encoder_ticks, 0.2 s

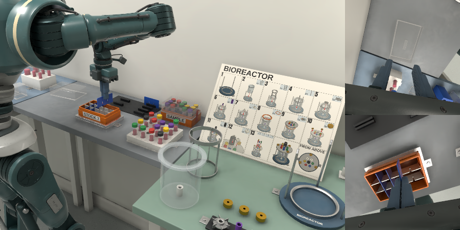R joints 97 34 -116 118 -96 67 -87, 364 -112 105, 0 0 -100, -14 -99 0, 1. L joints 107 46 -112 101 -80 79 -28, 467 216 202, 0 0 -100, -99 -16 0, 40. Torso joints 482. Base. Camera -475 -871 578, 79 42 -44, 49 -87 5
3148,2432,726,3393,955,2815,1054,1,3263,2568,777,3202,1134,2942,1728,40,482,0,0,2048

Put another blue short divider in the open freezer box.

3145,2421,724,3416,942,2814,1008,0,3262,2568,777,3202,1134,2942,1728,40,482,0,0,2048
